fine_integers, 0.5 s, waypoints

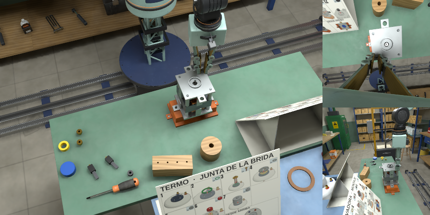R 760 -1 221, 0 0 -100, -26 -97 0, 15. Base. Camera 1534 -377 1286, -52 14 -85, 30 95 -3
75973,-129,22104,31130,-4145,12,1479,0,0,0

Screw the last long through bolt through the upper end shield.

75971,-131,22009,31103,-4261,-8,0,3,14,-2
